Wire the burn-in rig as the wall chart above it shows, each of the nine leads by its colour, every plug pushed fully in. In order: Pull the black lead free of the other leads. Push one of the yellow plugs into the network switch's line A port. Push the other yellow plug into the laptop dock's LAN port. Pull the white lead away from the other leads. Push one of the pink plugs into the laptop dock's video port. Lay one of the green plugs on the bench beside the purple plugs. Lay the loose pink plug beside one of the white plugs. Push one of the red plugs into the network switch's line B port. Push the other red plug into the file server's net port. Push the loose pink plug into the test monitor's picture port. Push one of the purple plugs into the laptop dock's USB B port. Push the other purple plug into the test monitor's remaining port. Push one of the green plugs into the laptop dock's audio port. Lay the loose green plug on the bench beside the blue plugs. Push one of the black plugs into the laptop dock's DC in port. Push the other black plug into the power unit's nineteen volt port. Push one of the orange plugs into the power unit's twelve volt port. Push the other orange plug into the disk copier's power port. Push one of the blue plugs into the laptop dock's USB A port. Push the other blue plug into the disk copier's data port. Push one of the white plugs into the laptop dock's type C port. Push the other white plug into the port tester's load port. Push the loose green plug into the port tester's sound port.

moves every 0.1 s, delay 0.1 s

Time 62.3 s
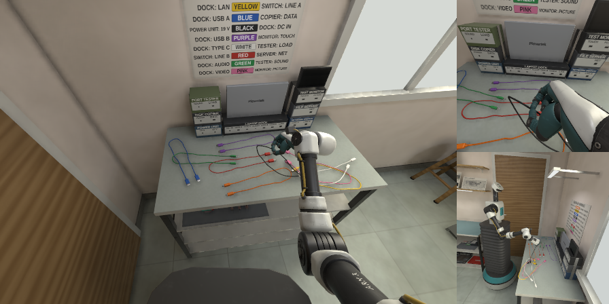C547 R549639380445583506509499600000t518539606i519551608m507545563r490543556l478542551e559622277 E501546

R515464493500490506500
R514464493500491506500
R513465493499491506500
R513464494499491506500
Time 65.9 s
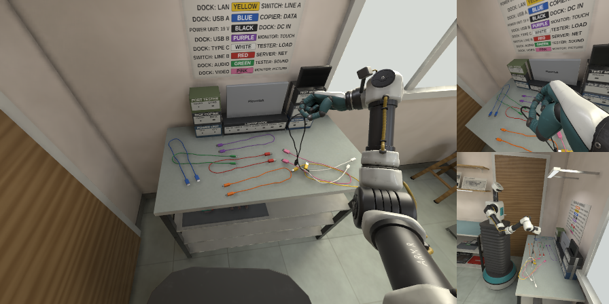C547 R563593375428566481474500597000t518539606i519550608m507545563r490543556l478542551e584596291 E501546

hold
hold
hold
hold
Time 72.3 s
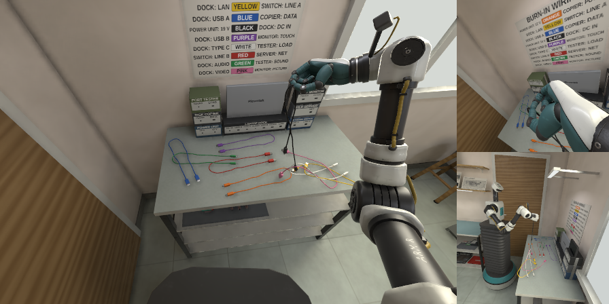C547 R545562364419554478473499596000t518539607i519550608m507545563r490543556l478542551e583594294 E501546

hold
hold
hold
hold
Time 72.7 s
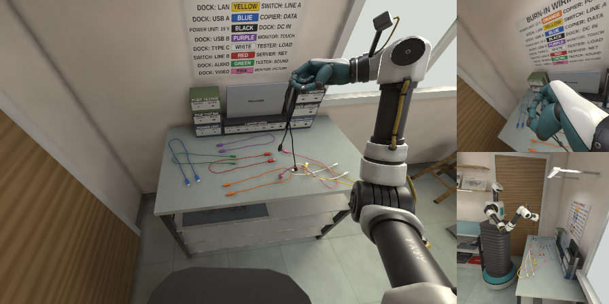C547 R545562364419554478473499596000t518539607i519550608m507545563r490543556l478542551e583594294 E501546

hold
hold
hold
hold
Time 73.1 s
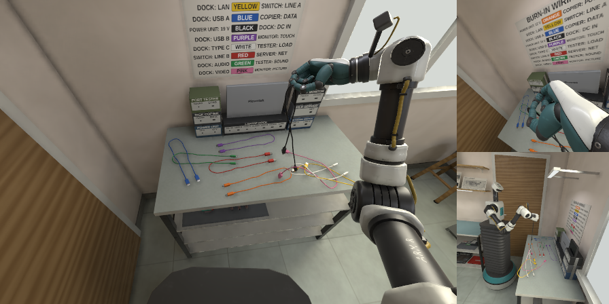C547 R545562364419554478473499596000t518539607i519550608m507545563r490543556l478542551e583594294 E501546

hold
hold
hold
hold
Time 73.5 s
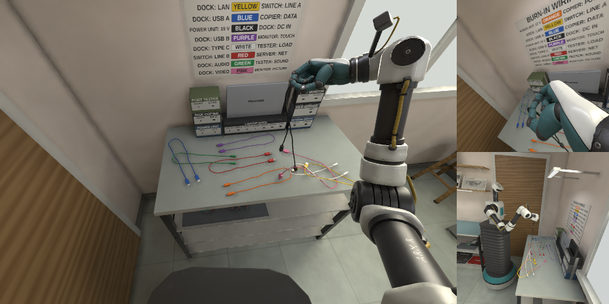C547 R545562364419554478473499596000t518539607i519550608m507545563r490543556l478542551e583594294 E501546

hold
hold
hold
hold
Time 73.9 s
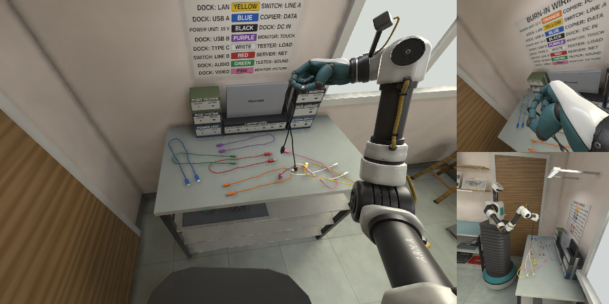C547 R545562364419554478473499596000t518539607i519550608m507545563r490543556l478542551e583594294 E501546

hold
hold
hold
hold
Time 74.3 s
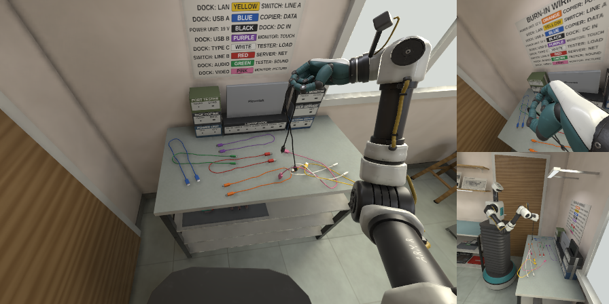C547 R545562364419554478473499596000t518539607i519550608m507545563r490543556l478542551e583594294 E501546

hold
hold
hold
hold
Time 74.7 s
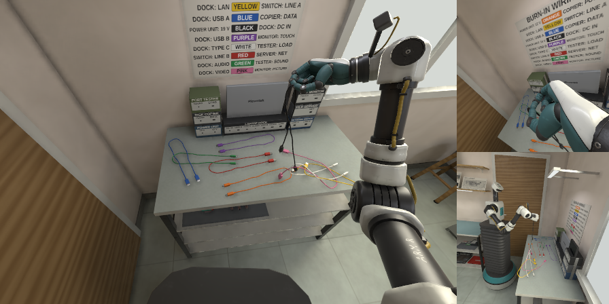C547 R545562364419554478473499596000t518539607i519550608m507545563r490543556l478542551e583594294 E501546

hold
hold
hold
hold
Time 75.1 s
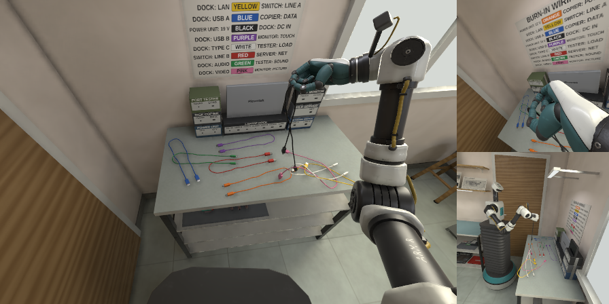C547 R545562364419554478473499596000t518539607i519550608m507545563r490543556l478542551e583594294 E501546

hold
hold
hold
hold
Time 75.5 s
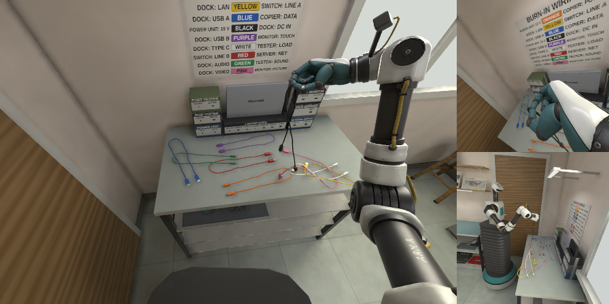C547 R545562364419554478473499596000t518539607i519550608m507545563r490543556l478542551e583594294 E501546

hold
hold
hold
hold
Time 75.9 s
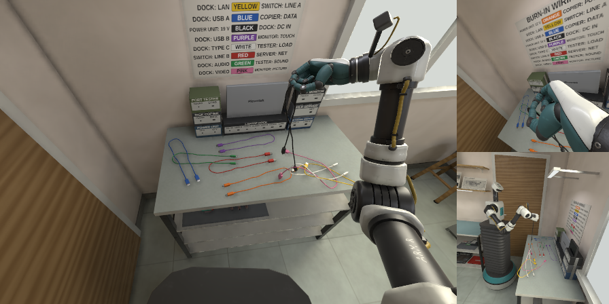C547 R545562364419554478473499596000t518539607i519550608m507545563r490543556l478542551e583594294 E501546

hold
hold
hold
hold
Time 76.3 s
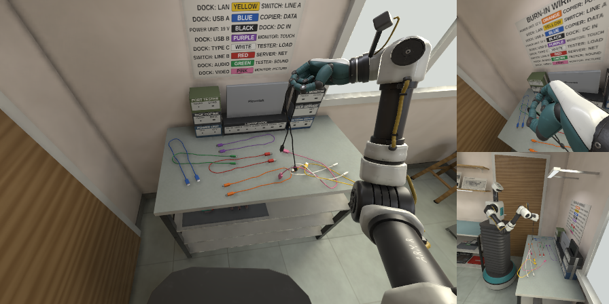C547 R545562364419554478473499596000t518539607i519550608m507545563r490543556l478542551e583594294 E501546

hold
hold
hold
hold
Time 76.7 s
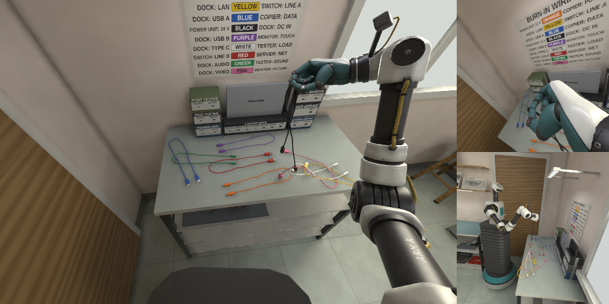C547 R545562364419554478473499596000t518539607i519550608m507545563r490543556l478542551e583594294 E501546

hold
hold
hold
hold
